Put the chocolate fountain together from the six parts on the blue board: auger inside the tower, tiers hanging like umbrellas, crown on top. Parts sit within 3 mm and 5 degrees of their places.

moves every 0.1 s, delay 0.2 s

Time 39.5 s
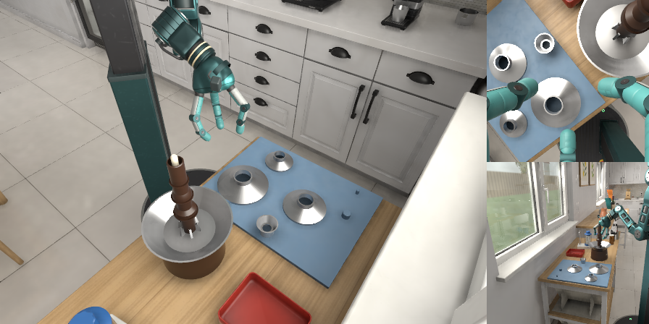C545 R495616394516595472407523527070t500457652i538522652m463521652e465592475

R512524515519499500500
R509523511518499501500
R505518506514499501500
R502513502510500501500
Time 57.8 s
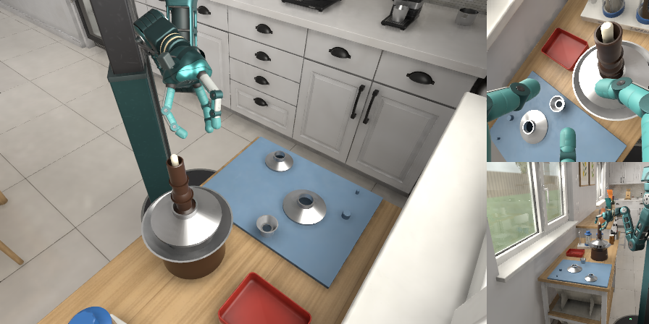C545 R489600376526572435427558535065t500459653i535520653m465520653e463619463

R546531513496492505500
R545533510499491505500
R545535509501491505500
R544536507504491505500
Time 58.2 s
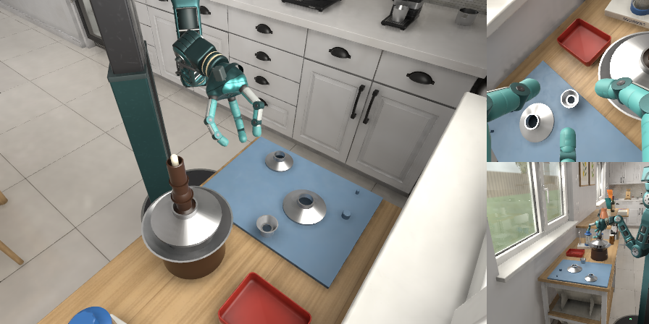C545 R509613382528570434419554523065t500459653i535520653m465520653e467622475

R543537506506491506500
R543537505509491507500
R542537504511491508500
R540538503512491510500
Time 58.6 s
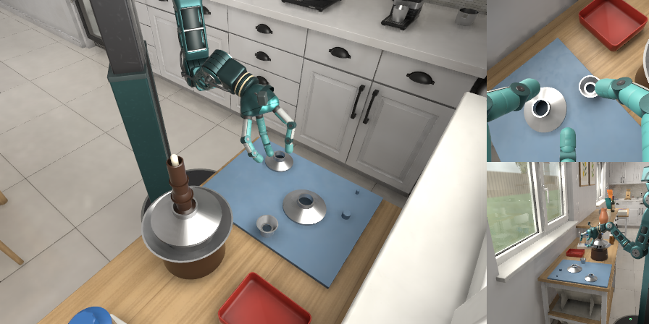C545 R527629385529577443412545516065t500459653i535520653m465520653e471622474

R537539502514492511500
R533538501515493511500
R528536501515494511500
R521535500515494511500
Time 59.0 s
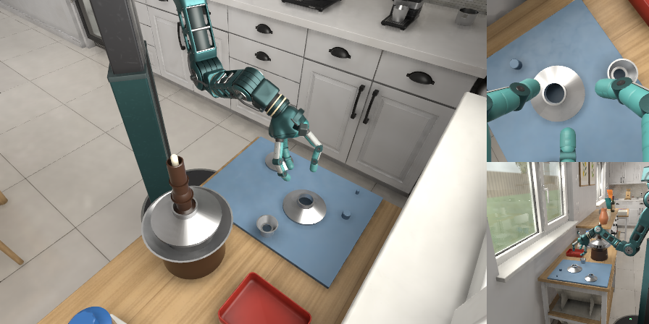C545 R543645386521590463405527513065t500459653i535520653m465520653e480617463

R515534500515495510500
R508527500512496508500
R503519500508497506500
R501510500504498503500
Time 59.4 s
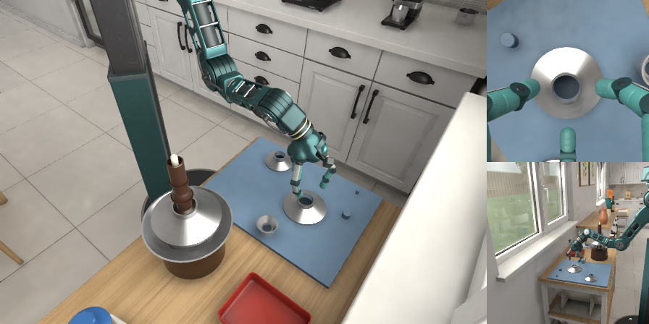C545 R549659387509598483401510510065t500459653i535520653m465520653e489610452

R500504501502500501500
hold
R499500500500500500500
hold
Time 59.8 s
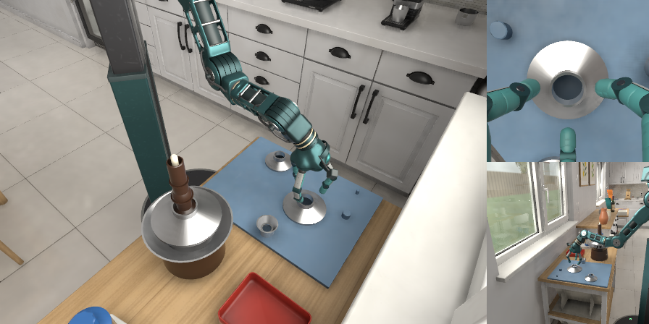C545 R549662387506599487401507509065t500459653i535520653m465520653e491608450

hold
R501507500
R501515500
R501518500
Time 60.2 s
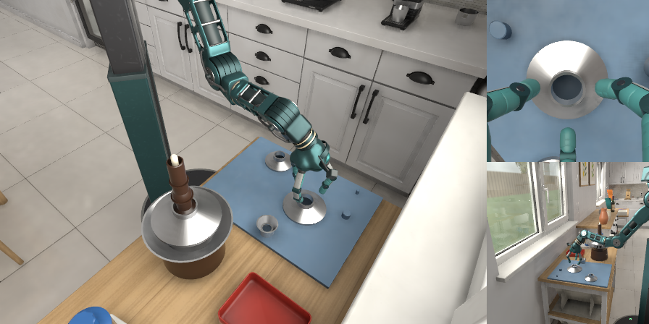C545 R549663387506599487401507509065t500459653i535520653m465520653e491608450

R500516500
R500515500
R500513501
R500508501
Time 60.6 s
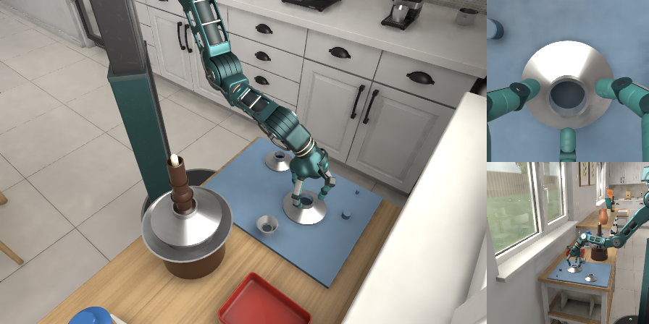C545 R550670387506599488401507509065t500459653i535520653m465520653e491608450

hold
hold
Rt500503500i497498500m503498500
Rt500509500i492496500m507496500
Rt500513500i489494500m511494500
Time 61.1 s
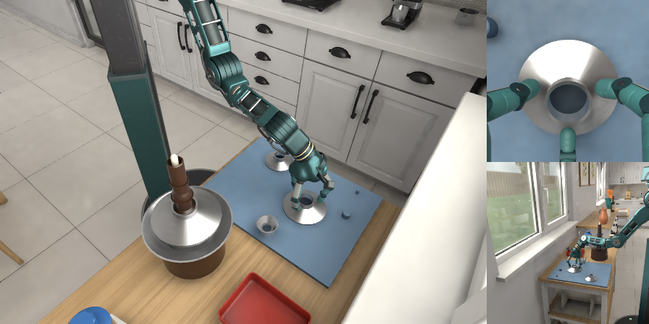C545 R550672387506599487401507509064t500460653i535520653m465520653e491608450

Rt500506500i496498500m505497500
Rt500506498i491495497m509495497
Rt500515494i480488491m517490492
Rt500523490i471483484m525485487
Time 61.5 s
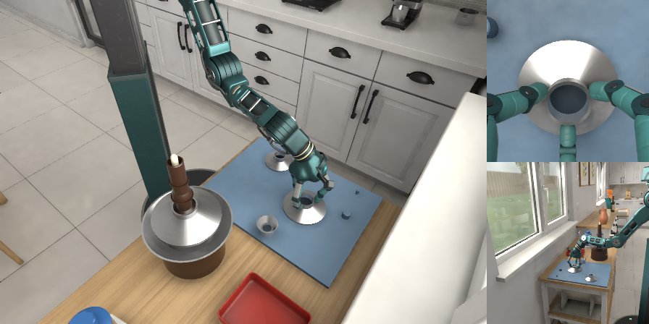C545 R550672387506599487401507509048t500468653i529517653m473515652e491608450

Rt500522490m521488489
hold
Ri473483485
Ri473483485
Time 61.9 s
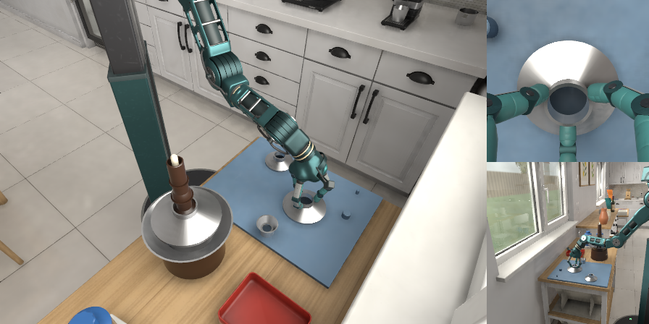C545 R550672387506599488401507509043t500470652i527516652m476514650e491608450

hold
Ri473483485
R500498500i473483485m521488490
R499490500498501499500i473482485
R499480500496501497500i473482485
R497471500493503494500i473482485
R495465500489505491500i473482485
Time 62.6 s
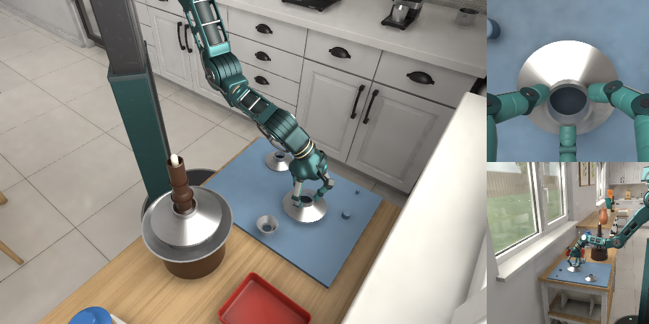C545 R549668387507599485401509509042t500470652i527516652m476514650e490610452

R490462500486506489500i474482485
R485461499486507488500i474482485m521489490
R480460498486507487500i474481485
R477459496486507488500i474481485
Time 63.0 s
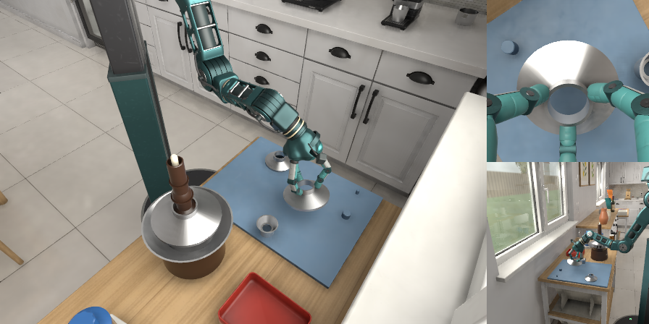C545 R546653386520592467404526514042t500470651i527516652m476514650e482617462

R474457495487508488500i474481485
R471455493488509488500i474481485
R469454492490510489500i474481485
R468454491492510490500i474481485m520489491
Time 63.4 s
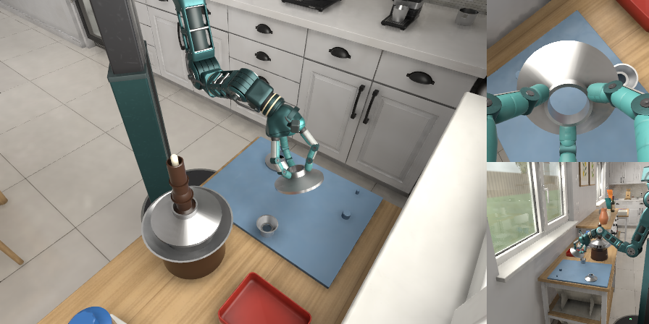C545 R535634384531580448413546518042t500470651i527516652m476514650e473621471

R468454490494510492500i474480485m520489491
R468455488495510493500i474480485m520489491
R468455486498510495500i474480484
R468455484500510497500i474480484
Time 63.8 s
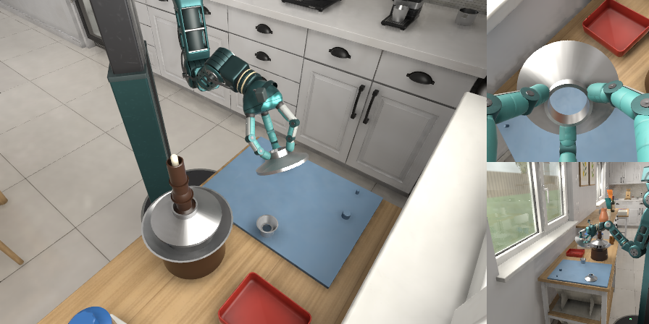C545 R522615379532570436423558525042t500470651i527516652m476514651e470621472

R468455482503511498500i474480484
R467457481505512500500t501521491i474480485m520489491
R466458479507512501500t501521491i474480485m520489491
R465460478509513503500t501521491i474480484m520489491
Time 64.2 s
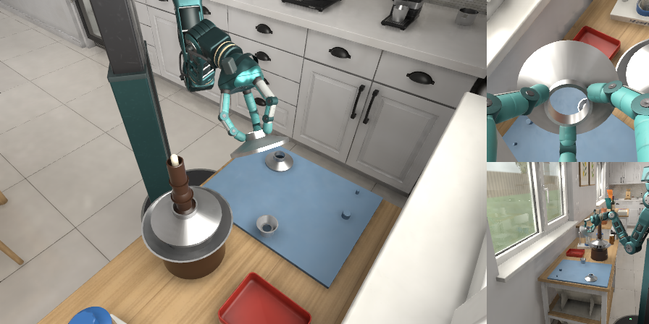C545 R508596372524571434430560538042t500470651i527515652m476514651e472617458

R464465477512513503500t501521491i474479484m520489491
R464470477514513504500t501521491i474479484m520490491
R465477478515513504500t501521491i474479484m520490491
R468483480515513504500t501521491i474479484m520490491
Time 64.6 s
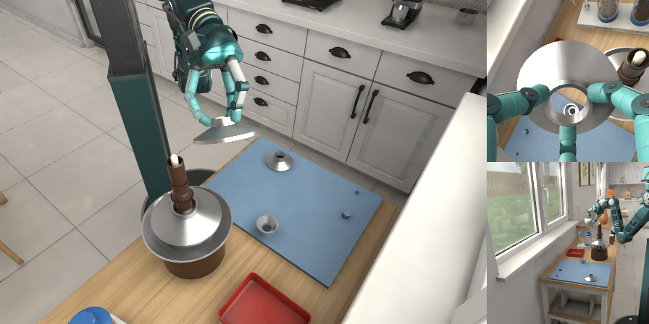C545 R493582363510582444436549560042t500470651i527515652m476514651e472603435

R470491483515512504500t501521491i474479484m519490491
R472498485515512504500t501521491i474479484m519490491
R477504488515512504500t501521491i474479484m519490491
R482508491514512504500t501521491i474479484m519490492
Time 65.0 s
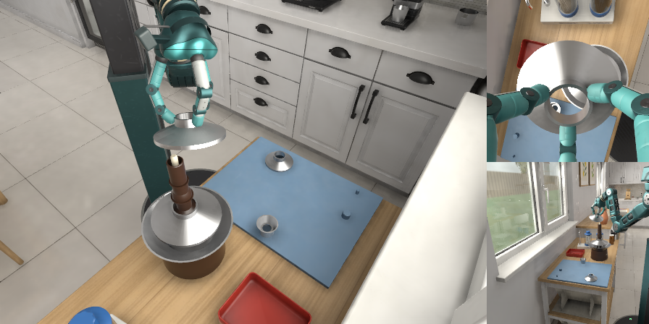C545 R479578355497593463447530579042t500470651i527515652m476514651e469588421

R490508495511509504500t501521491i474479484m519490492
R496506497508507503500t501521491i474479484m519490492
R500503499504504502500t501521491i474479484m519490492
Rt501521491i474478484m519490492
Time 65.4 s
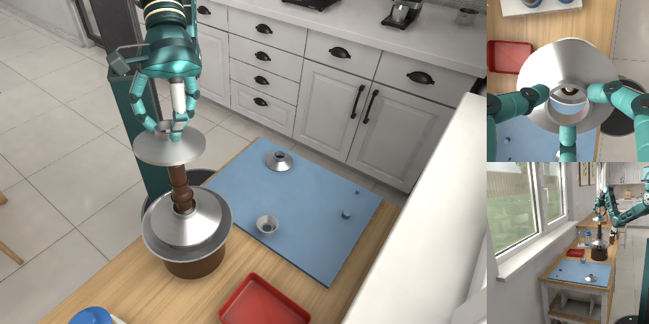C545 R474581353488597481458513590042t500470651i527515652m476514651e470582417

Rt501521491i474478484m519490492
Rt501521491i474478484m519490492
R500501501t501521491i474478484m519490492
R500511501t501521491i474478484m518491492
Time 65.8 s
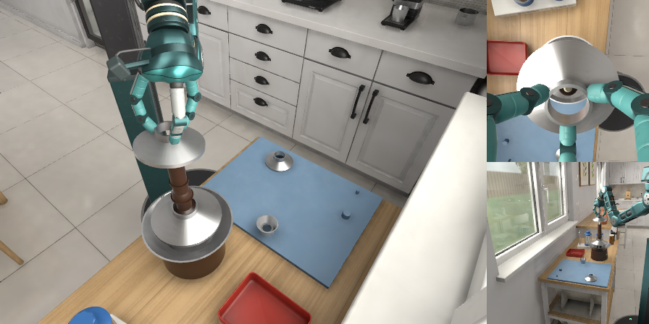C545 R474582353487597482459511590042t500470651i527515652m476514651e471582417

R501521500t501521491i474478484m518491492
R501528500499500501500t501521491i474478484m518491492
R501530500t501521491i474478484m518491492
R500531501t501522491i474478484m518491492
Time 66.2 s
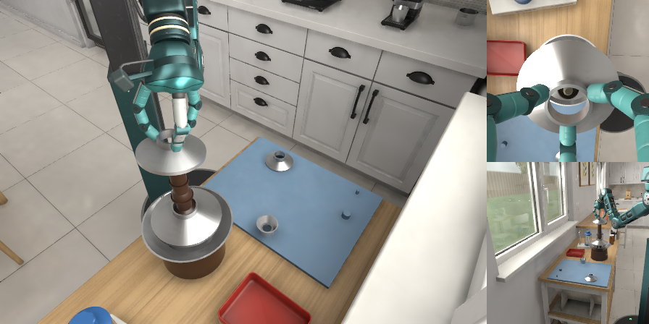C545 R474589353486597481459512590043t500470651i527515652m476514651e471587420

R500529501t501522491i474478484m518491492
R500524501498500501500t501522491i475478484m518491492
R501519501496500502500t501522491i475478484m518491492
R501516502496500503500t501522490i475478483m518491492
